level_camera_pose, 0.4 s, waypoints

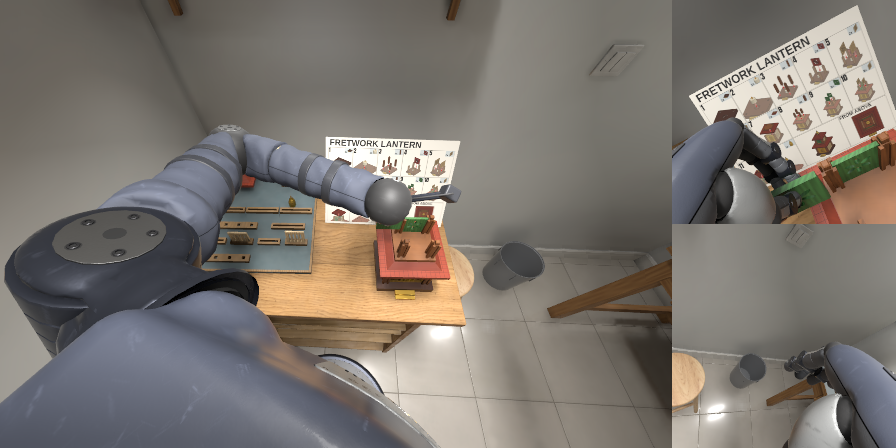R 513 236 154, 0 100 0, 58 0 82, 96, tips 15 -12 123, 21 106 124, 4 106 125, -13 107 122, -28 104 102. L 133 488 355, 21 98 3, 2 3 -100, 1, tips 15 -37 124, 24 -53 125, 6 -54 126, -10 -43 56, -22 -42 51. Base. Head 35 56. Camera 766, 0 83 56, 100 0 0
R628559289500600500558500582096t500500500i500500500m500500500r500500500l500500500 L533622339521598503502503400001t500500500i500500500m500500500r500500500l500500500 B500500500 E500500

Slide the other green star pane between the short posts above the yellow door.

R628559289500600500557500582096 L550614329519598501505500400000t501487495i499507497m499508496r500501500l501500500 E499500
